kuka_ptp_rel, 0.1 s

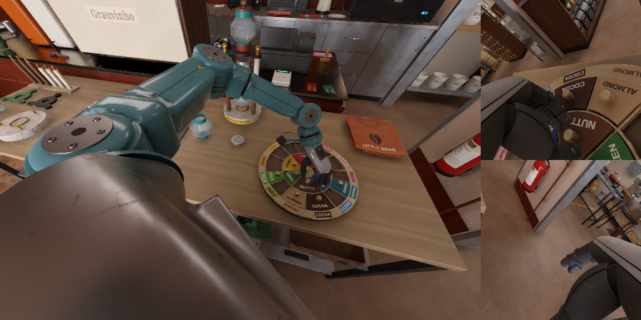R joints -6 49 49 139 56 -108 28, 328 -460 202, 0 0 -100, 94 -34 0, 96, tips 15 -12 123, 21 106 124, 4 106 125. L joints 94 41 -111 89 124 -44 -63, 483 143 47, 0 0 -100, 1 100 0, 26, tips 15 -26 124, 24 -68 125, 6 -67 125. Torso joints 314. Base. Head 52 52. Camera 113 59 522, 39 49 -78, 78 -62 0

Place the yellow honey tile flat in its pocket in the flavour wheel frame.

R: PTP_REL {A1 0.02, A2 0.03, A3 -0.01, A4 0.10, A5 0.03, A6 -0.07, A7 0.09}
L: PTP_REL {A1 1.77, A2 2.32, A3 -0.65, A4 2.85, A5 -0.42, A6 0.00, A7 1.24}
L: GRIP(26.5)
